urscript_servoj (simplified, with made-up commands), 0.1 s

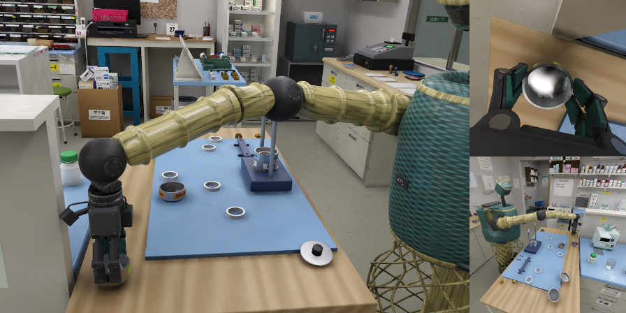R joints 105 -16 40 30 -35 -80 36, 961 199 45, 0 0 -100, -4 -100 0, 75. Torso joints 529. Base. Camera 847 945 581, -17 -91 -37, -99 17 4
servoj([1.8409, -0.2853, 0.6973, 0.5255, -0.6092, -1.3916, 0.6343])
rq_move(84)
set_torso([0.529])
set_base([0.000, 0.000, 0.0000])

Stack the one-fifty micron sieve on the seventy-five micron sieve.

servoj([1.9376, -0.2088, 0.7283, 0.7137, -0.6198, -1.3410, 0.6785])
rq_move(103)
set_torso([0.528])
set_base([0.000, 0.000, -0.0002])
